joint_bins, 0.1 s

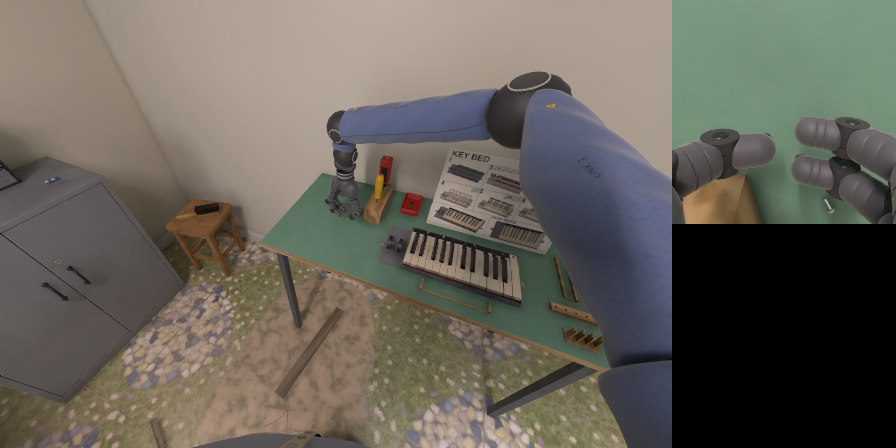R joints 97 2 -114 72 -70 12 99, 856 117 60, 3 -1 -100, 46 89 1, 12, tips 0 -18 158, 15 17 160, -15 16 160. Torso joints 687. Base. Camera 132 6 705, 71 14 -69, 19 -98 -1

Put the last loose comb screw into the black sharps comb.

127 122 124 113 130 133 122 19 128 128 128 128 128 128 128 128 128 126 128 128 128
